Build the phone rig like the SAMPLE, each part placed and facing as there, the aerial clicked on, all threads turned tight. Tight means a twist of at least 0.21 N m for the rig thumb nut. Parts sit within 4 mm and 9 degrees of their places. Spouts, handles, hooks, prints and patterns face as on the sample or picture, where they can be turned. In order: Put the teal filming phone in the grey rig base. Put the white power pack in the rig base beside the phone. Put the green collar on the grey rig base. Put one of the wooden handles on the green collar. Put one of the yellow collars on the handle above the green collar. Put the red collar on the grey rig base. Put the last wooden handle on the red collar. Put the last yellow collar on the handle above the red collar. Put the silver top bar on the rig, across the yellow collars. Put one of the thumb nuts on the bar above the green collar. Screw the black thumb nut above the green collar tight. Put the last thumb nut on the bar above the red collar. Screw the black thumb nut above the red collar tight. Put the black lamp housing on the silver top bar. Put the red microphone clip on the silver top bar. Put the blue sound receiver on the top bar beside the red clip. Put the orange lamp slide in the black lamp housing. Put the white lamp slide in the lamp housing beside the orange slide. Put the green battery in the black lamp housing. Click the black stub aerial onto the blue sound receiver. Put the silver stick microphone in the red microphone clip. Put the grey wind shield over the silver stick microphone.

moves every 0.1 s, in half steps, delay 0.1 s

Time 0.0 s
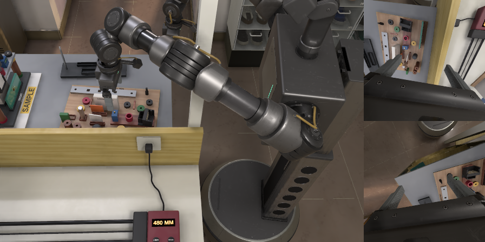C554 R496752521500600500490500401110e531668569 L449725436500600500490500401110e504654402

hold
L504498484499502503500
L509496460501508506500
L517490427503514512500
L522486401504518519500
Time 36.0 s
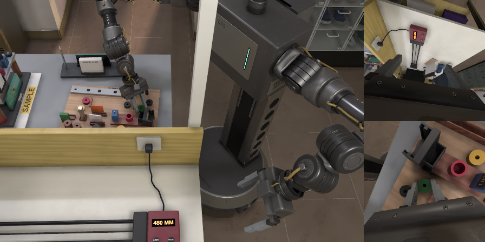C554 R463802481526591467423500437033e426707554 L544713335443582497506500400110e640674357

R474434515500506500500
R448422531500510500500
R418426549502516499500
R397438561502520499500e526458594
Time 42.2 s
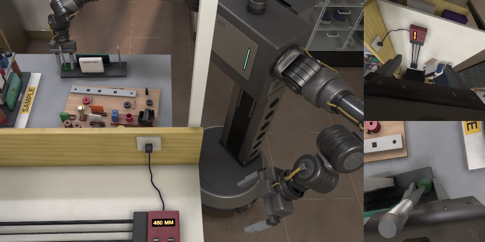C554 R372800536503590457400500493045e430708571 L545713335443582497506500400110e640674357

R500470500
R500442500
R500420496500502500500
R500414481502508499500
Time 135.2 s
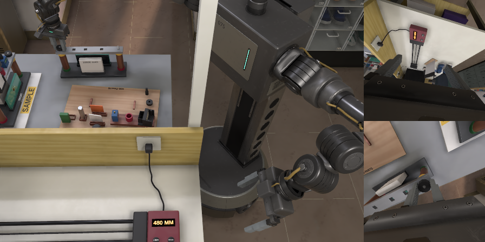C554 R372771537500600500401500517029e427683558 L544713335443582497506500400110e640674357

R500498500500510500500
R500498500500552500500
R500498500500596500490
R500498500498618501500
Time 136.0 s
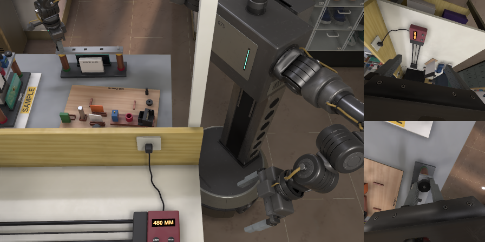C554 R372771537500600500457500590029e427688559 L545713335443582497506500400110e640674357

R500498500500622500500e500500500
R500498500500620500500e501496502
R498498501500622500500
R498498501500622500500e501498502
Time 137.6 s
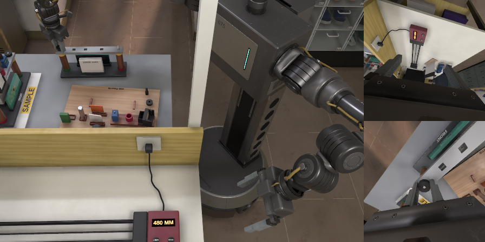C554 R371771537500600499587500451028e427689559 L544713335443582497506500400110e640674357

hold
R500500500500508500504
R500500500500520500500e501496502
R500500500500530500500
R500500500500532500500
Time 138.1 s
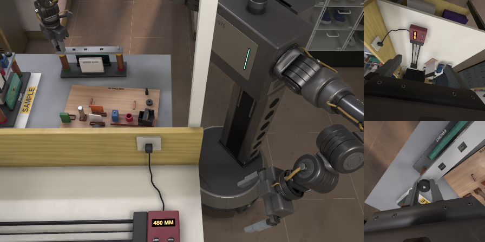C554 R371771537500600499585500447028e427688559 L545713335443582497506500400110e640674357

R500500500500532500500
R501500502500532500490
R501500502500524500500
hold
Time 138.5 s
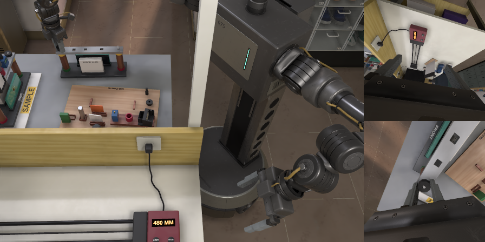C554 R371771537499600500572500431029e427689560 L544713335443582497506500400110e640674357

R500500500500506500500
hold
hold
hold
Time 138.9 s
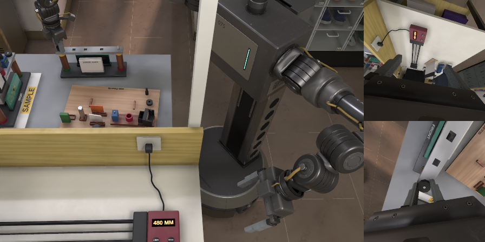C554 R372771537499600500568500427029e427689560 L545713335443582497506500400110e640674357

hold
R500500500500502500511
hold
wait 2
R500492500
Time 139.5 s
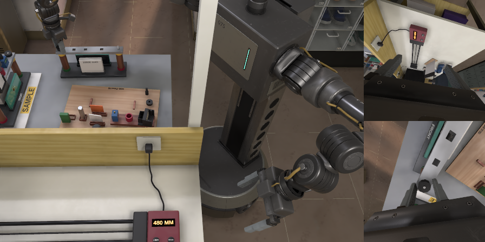C554 R372771537500600500568500427040e427689560 L545713335443582497506500400110e640674357

R502472499e502472496
R507456496500496500500e505458501
R525454487500486500500
R549468478500472500506
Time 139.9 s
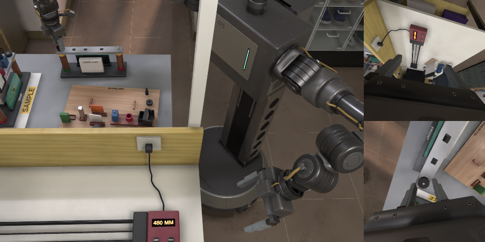C554 R372765536500600500569500428040e427685560 L544713335443582497506500400110e640674357

R580490466500454500500
R602508456500440500500e517492555
R614520449499434498500e513496541
R620528443501430497500e507500524
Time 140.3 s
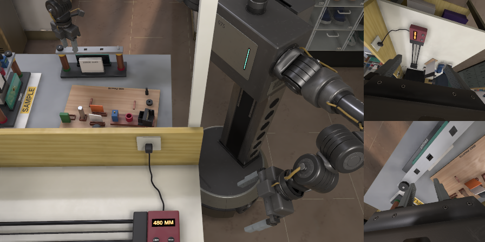C554 R389764529499600500589501455046e431681570 L544712335443582497506500400110e640674357

R621532442501430497500e501504506
R621534442499430498500
R619534446499432498500
R620534447499430498500
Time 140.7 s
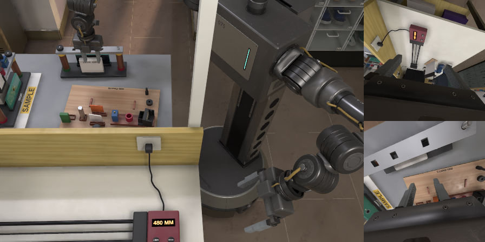C554 R413770517499600500600501501046e431681572 L545713335443582497506500400110e640674357

R619534446499430498500
R620534443499430498500e483502429
R620534443502430499500
R621534444502430499500
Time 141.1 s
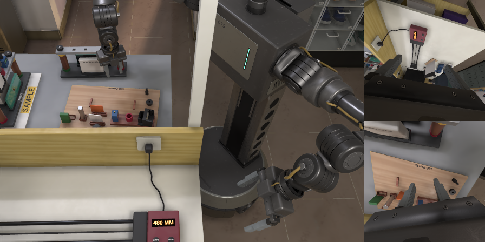C554 R437777506499600500588501548046e428683563 L544713335443582497506500400110e640674357

R621538444499432498500
R614540449499434498500
R604546452499440498500e503536368
R588548459499450498500e510538380
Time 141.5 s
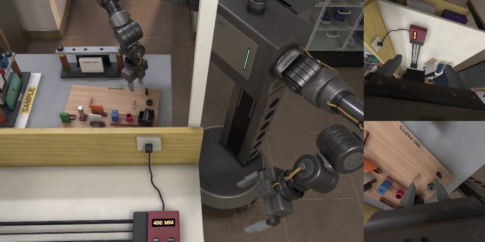C554 R460784495499600500555500583046e425687539 L545713335443582497506500400110e640674357

R558546472500466500500e509542418
R533540485500480500500e508540451
R514524496
R503508501
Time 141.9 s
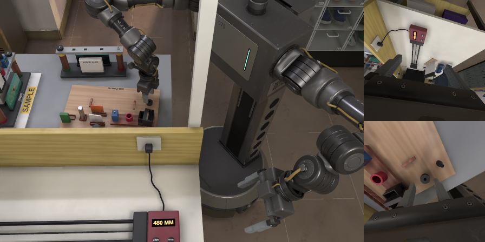C554 R471793490499600500536500593046e427695520 L545713335443582497506500400110e640674357

hold
hold
hold
R500502500 L500498500
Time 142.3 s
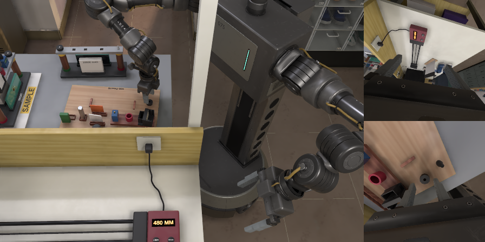C554 R471794490500600500536500593046e427696520 L545713335443582497506500400110e640675357

Re499502503 L500492500e500492500
Re499500503 L500482500e500482500
Re498498501 L500474500e500474500
Re500498500 L501468502e500468500
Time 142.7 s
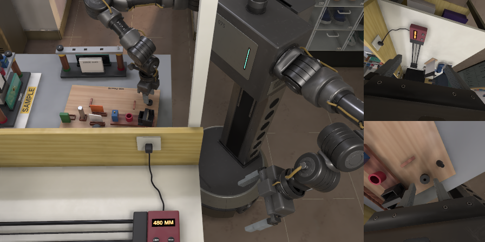C554 R471794490500600500536500593046e427696520 L545710335443582497506500400110e640673357

Re500496500 L500464500e500464500
Re501494502 L500460500e500458500
Re501496502 L500460500e500458500
Re502494503 L499458503e500458500
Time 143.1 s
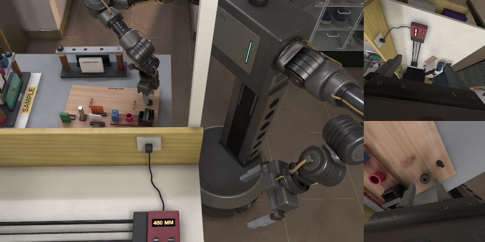C554 R471794490500600500536500593046e427695520 L545703335443582497506500400110e640666357

Re502494503 L501460502e500460500
Re502492503 L500462500e500462500
Re502494503 L500468500e500468500
R500498500 L500474500e500476500
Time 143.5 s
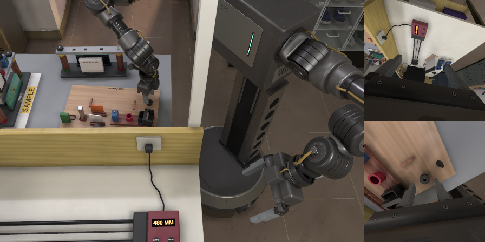C554 R471794490500600500536500593046e428694520 L545695335443582497506500400110e640657357

L500482500e501482502
L500488500
hold
hold
